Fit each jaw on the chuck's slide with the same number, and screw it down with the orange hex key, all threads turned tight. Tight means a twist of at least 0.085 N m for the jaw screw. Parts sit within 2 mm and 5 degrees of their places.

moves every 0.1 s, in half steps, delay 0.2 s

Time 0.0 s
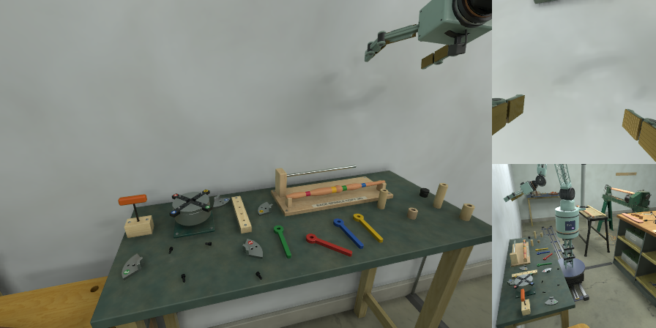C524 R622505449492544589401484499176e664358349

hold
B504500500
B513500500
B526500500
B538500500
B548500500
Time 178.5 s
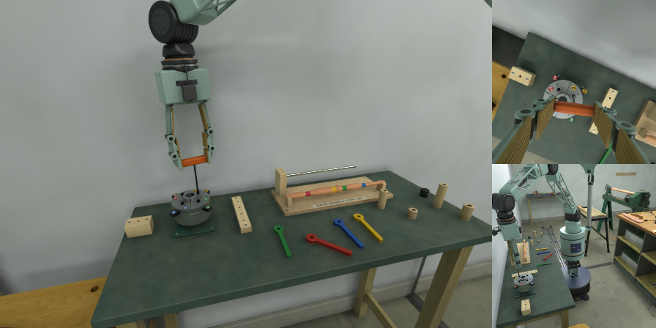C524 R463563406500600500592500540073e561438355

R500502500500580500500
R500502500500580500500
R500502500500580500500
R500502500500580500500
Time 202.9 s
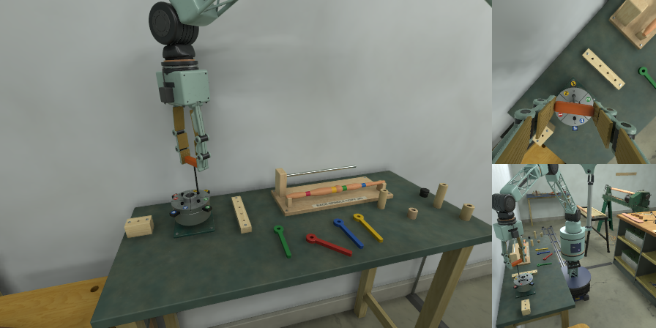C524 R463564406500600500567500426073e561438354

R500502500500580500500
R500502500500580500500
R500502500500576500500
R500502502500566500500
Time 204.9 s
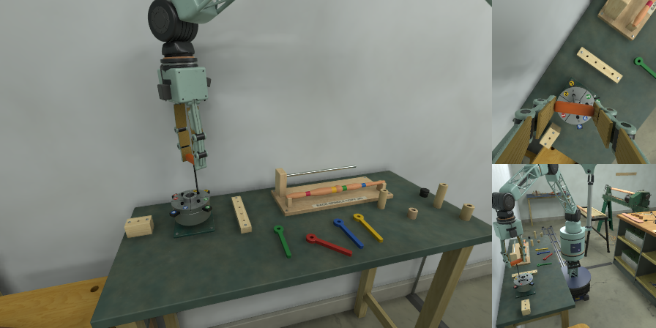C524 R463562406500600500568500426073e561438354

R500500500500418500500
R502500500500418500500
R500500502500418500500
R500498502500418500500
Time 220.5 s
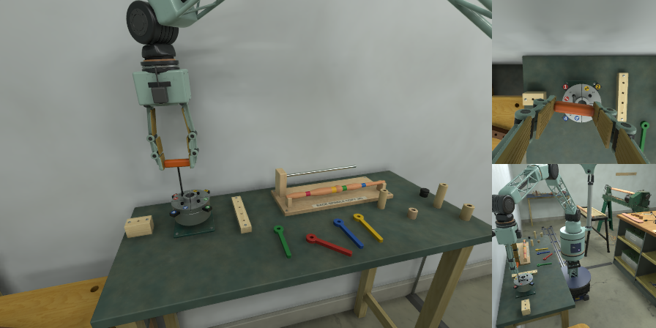C524 R451563404500600500600500498073e553445354

R498502500500582500500
R500502500500580500500
R500502500500580500500
R500502500500580500500
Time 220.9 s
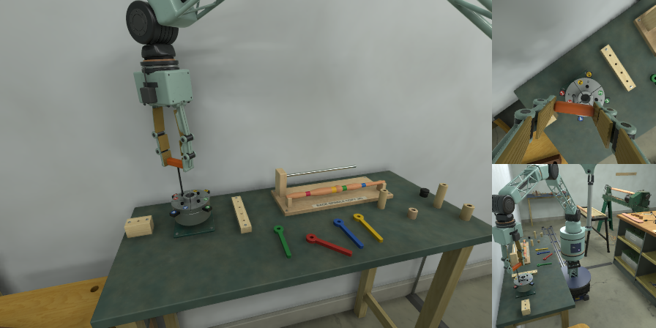C524 R451563404500600500581500441073e553445354

R498502500500580500500
R498502500500580500500
R498502500500580500500
R500502500500578500500
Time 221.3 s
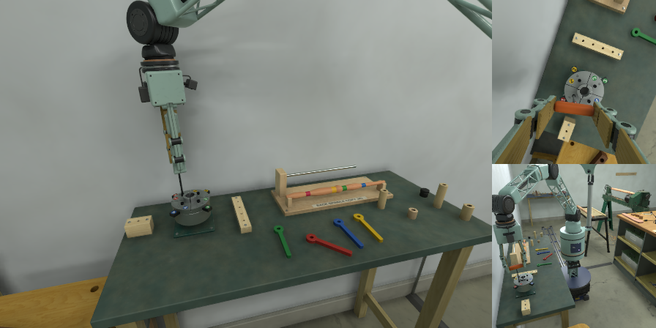C524 R451563404500600500533500406073e553445354

R500502500500568500500
R500502500500552500500
R500502500500528500500
hold
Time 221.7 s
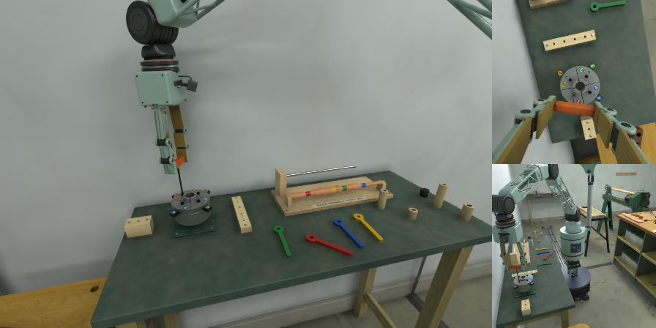C524 R451563404500600500480500402073e553445354

hold
R500494500500488500500
R500486500500472500500
R500486500500448500500
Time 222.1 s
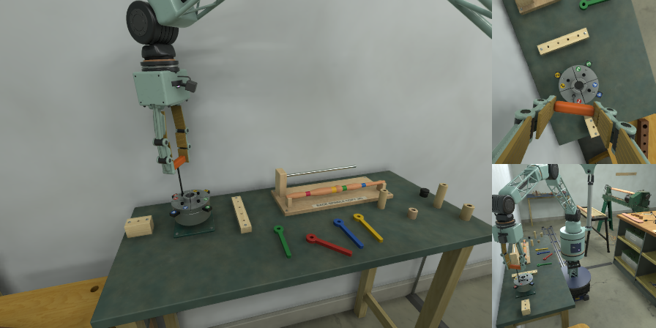C524 R451563404500600500473500404073e553445354

R500496500500428500500
R500502500500420500500
R500500500500418500500
R500498500500420500500
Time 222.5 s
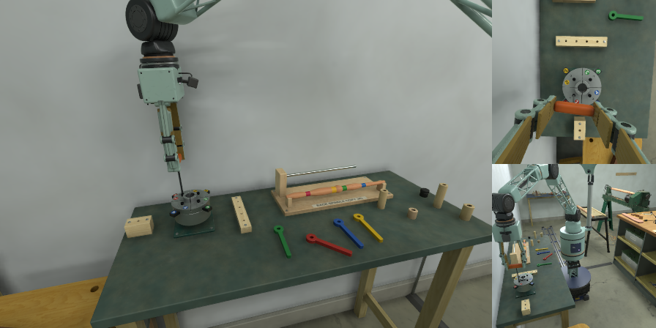C524 R451562404500600500516500401073e554445354

R500500500500420500500
R500500500500418500500
R502500500500418500500
R502500500500418500500
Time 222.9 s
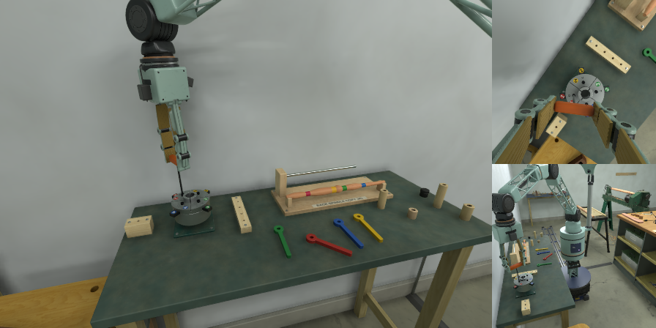C524 R451561404500600500570500428073e554445354

R500500500500418500500
R500500500500418500500
R500500500500418500500
R500498502500418500500
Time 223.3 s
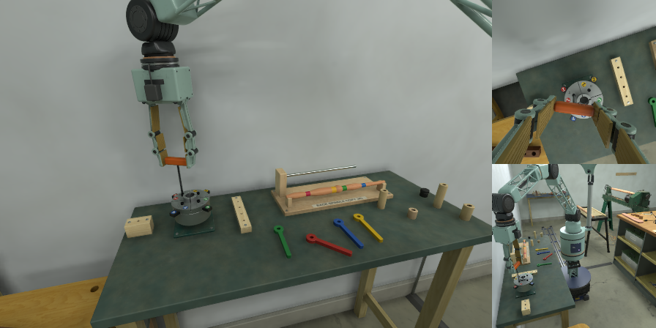C524 R451562404500600500598500482073e554445354

R500498502500418500500
R500500500500418500500
R500500500502418500500
R500500500502418500500
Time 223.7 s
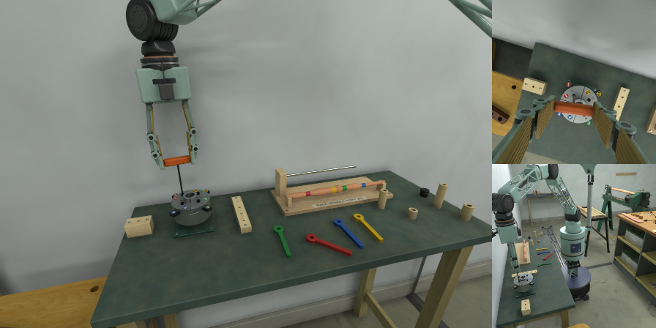C524 R451561404500600499590500543073e554445354

R500500500500420500500
R500500502500418500500
R500500502500418500500
R500498500500418500500
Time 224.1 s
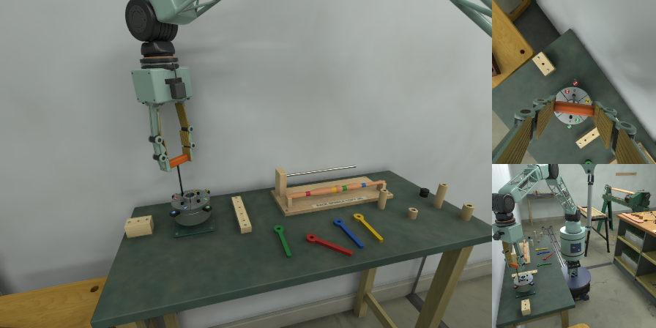C524 R451562404500600500549500587073e553445354

R500500500500418500500
R500500500500418500500
R498500500500418500500
R498498500500418500500
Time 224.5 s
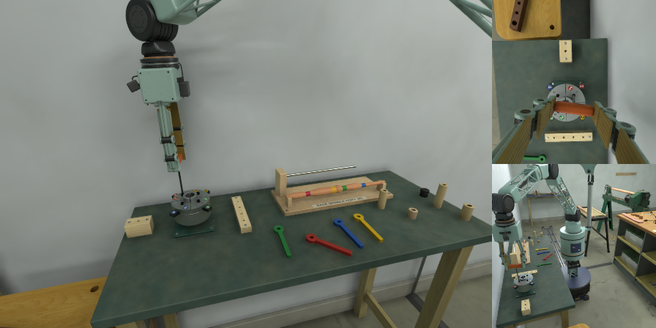C524 R451562404500600500489500599073e554445354

R500500500500418500500
R500500500500418500500
R500500500500420500500
R500498500500418500500
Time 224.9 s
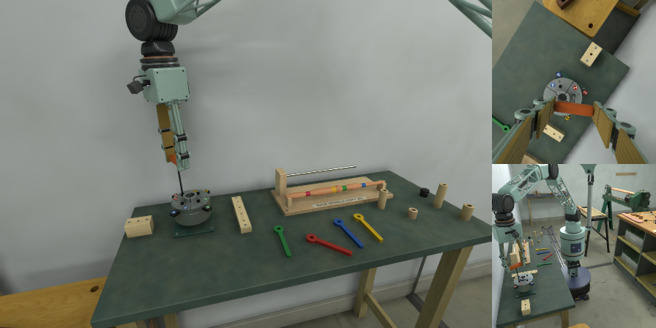C524 R451562404500600500433500574073e553445354

R500500500500418500500
R498500500500418500500
R498500500500418500500
R500502498500422500500
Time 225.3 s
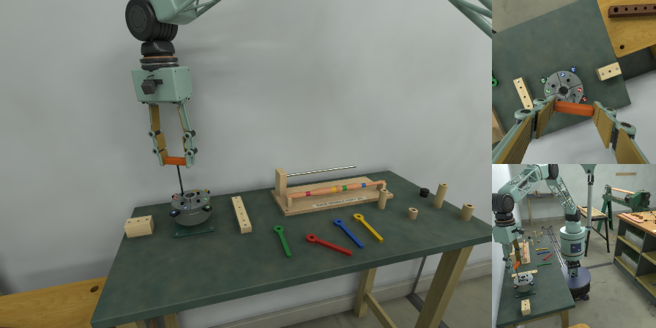C524 R451561404500600500402500522073e553445354

R500504498500430500500
R500506500500452500500
R500508500500480500500
R500508500500508500500
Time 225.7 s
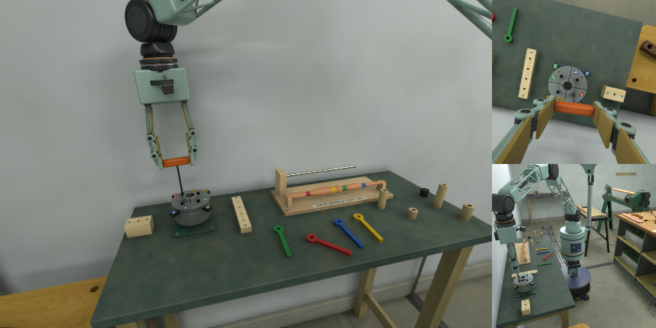C524 R451562404500600500405500467073e553446354

R500504500500534500500
R500502500500556498500
R500502500500572500500
R502502500500580500500
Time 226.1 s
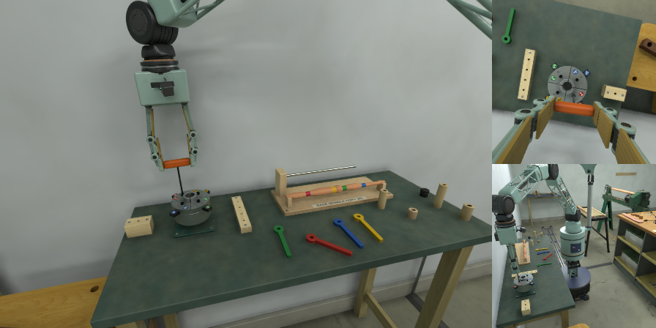C524 R451563404500600500402500479073e553446354

R502502502500582500500
R500502502500580500500
R500502500500580500500
R500502500500582500500
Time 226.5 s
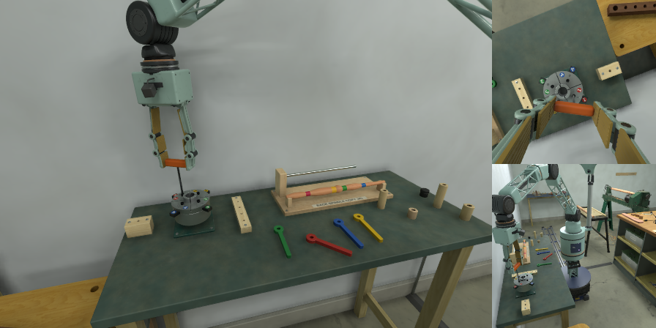C524 R451563404500600500407500538073e553445354

R500502500500582500500
R500502500500580500500
R500502500500580500500
R500502500500582500500
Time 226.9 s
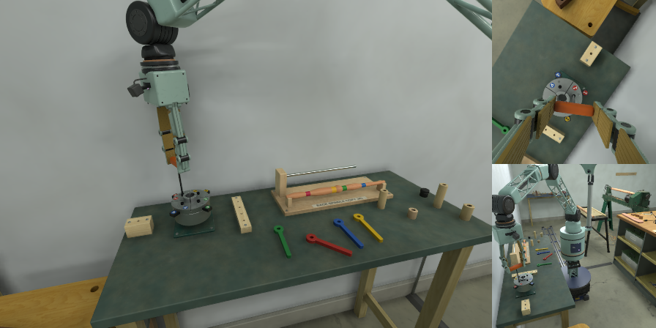C524 R451563404500600500446500584073e553446354

R502502500500582500500
R502502500500582500500
R500502500500580500500
R500502500500580500500
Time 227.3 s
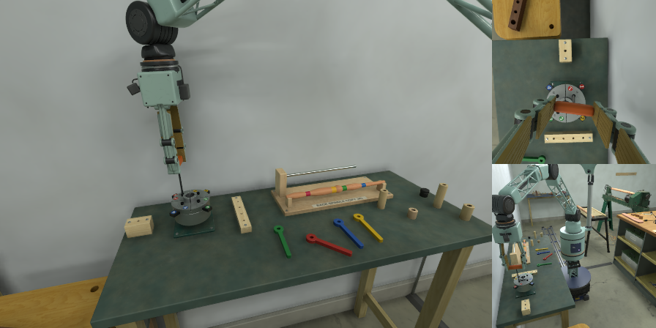C524 R451563404500600500504500600073e553446354

R500502500500582500500
R500502500500582500500
R500502500500580500500
R500502500500580500500
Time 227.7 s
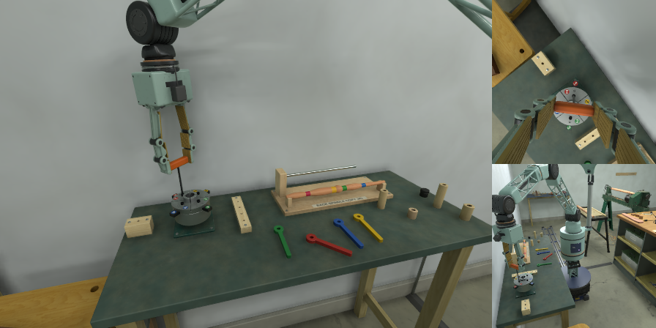C524 R451563404500600500561500579073e553445354

R500502500500582500500
R500502500500582500500
R500502500500580500500
R500502500500580500500
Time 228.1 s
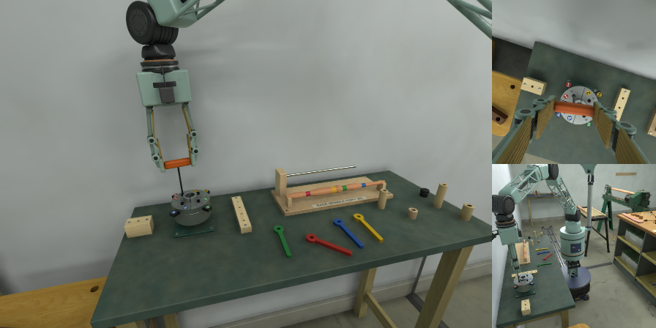C524 R451563404500600500596500529073e553446354

R498502500500582500500
R500502500500582500500
R500502500502580500500
R500502500500580500500
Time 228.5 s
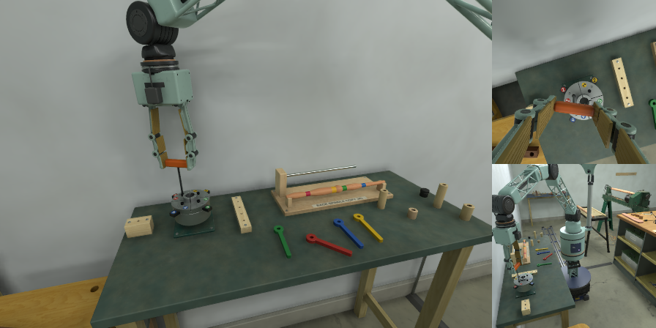C524 R451563404500600500595500469073e553446354

R498502500500582500500
R500502500500582500500
R500502500500580500500
R500502500500580500500
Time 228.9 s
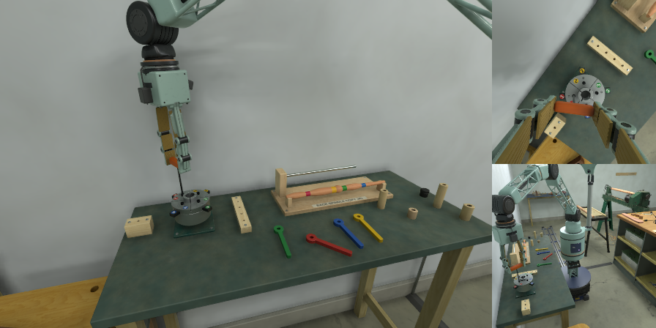C524 R451563404500600500560500420073e553445354

R498502500500582498500
R498502500500578498500
R500502500500568500500
R502502500500552500500
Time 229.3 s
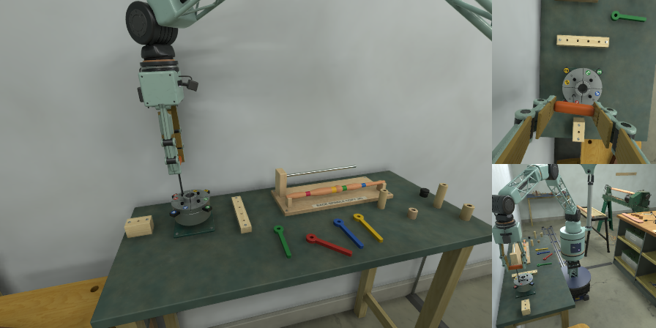C524 R451563404500600500503500400073e553446354

R500502500500528500500
hold
R500502500
hold
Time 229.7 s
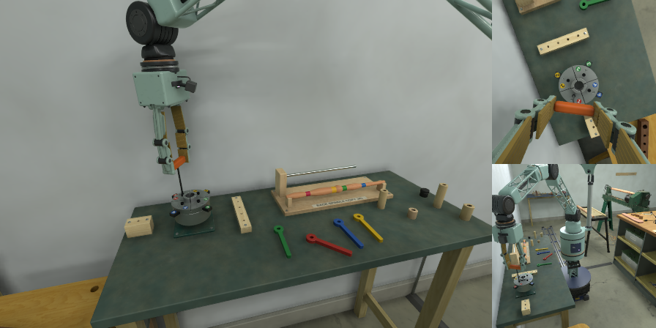C524 R451563404500600500472500404073e553446354

R500500500500496500500
R500492500500486500500
R500486500500470500500
R500488500500446500500
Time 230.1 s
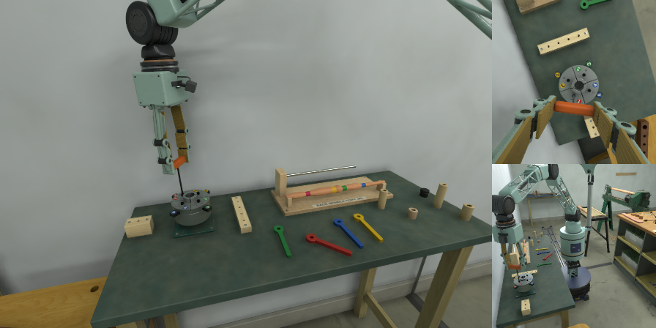C524 R451563404500600500474500403073e553446354

R500496500500426500500
R500502500500418500500
R500502500500418500500
R500500500500418500500
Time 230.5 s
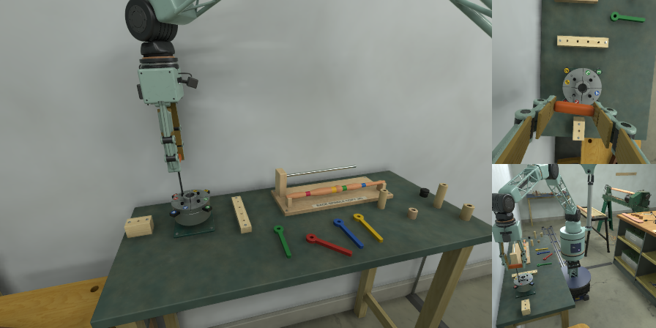C524 R451562404500600500518500402073e553445354

R502498500500418500500
R502498500500418500500
R500500500500418500500
R500500500500420500500
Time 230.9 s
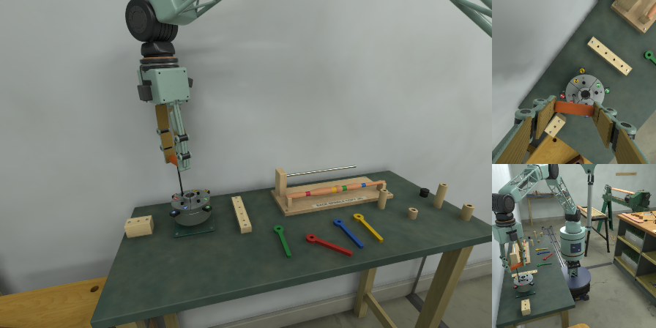C524 R451562404500600500572500431073e554445354

R500500500500420500500
R502498500500418500500
R500500502500418500500
R500500502500418500500
